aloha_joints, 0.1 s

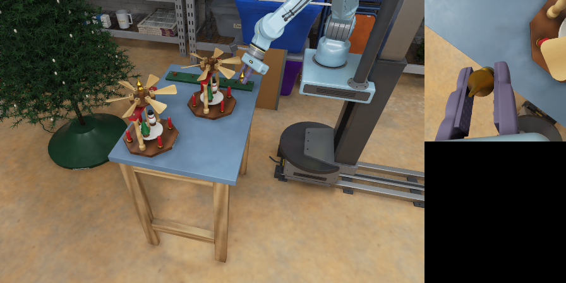R joints -81 35 -35 102 -126 -22 -28, 417 499 983, 39 42 -82, 73 -68 0, 19. Torso joints 489. Base. Camera 261 1422 1580, 20 -68 -71, -96 -27 -2
[-1.408, 0.609, -0.619, 1.777, -2.193, -0.380, -0.481, 0.27, 0.489, 0.000, 0.000, 0.000]

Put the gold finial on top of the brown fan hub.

[-1.371, 0.563, -0.679, 1.755, -2.203, -0.483, -0.469, 0.01, 0.489, 0.000, 0.000, 0.000]
